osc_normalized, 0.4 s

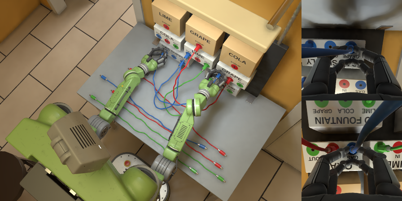R 722 -140 210, 95 4 -32, -4 100 0, 10, tips 19 -10 143, 18 16 145, -18 6 143, -18 -3 142. L 721 211 85, 97 -6 -24, 6 100 0, 10, tips 19 9 143, 18 -17 145, -18 -5 142, -18 4 143. Base. Camera 75 -365 1571, 24 28 -93, 60 -79 -9

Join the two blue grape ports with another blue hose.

[-0.056, 0.010, -0.013, -0.007, 0.008, -0.055, 1.00, 0.000, 0.000, 0.000, 0.000, 0.000, 0.000, 0.000, 0.000, 0.000, 0.000, 0.000, 0.000, -0.066, -0.005, -0.039, -0.002, 0.002, 0.054, 0.99, 0.000, 0.000, 0.000, 0.000, 0.000, 0.000, 0.000, 0.000, 0.000, 0.000, 0.000, 0.000, 0.003, 0.000, 0.000]
